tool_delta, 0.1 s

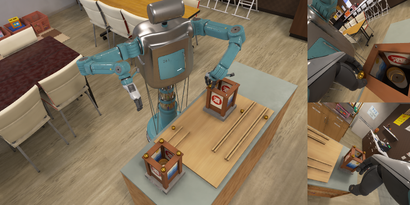R -182 945 884, 0 100 0, 42 0 -91, 46, tips 15 16 124, 21 77 125, 5 77 125. L 267 1047 1107, 1 100 0, 32 0 -95, 27, tips 16 -26 124, 24 -69 125, 6 -68 125. Base. Camera 2101, -7 73 68, 100 10 0

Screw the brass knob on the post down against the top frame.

R500500500500500500501t500499500i500500500m500500500 L501500500500500444503t499502500i500499500m500499500 B500500500
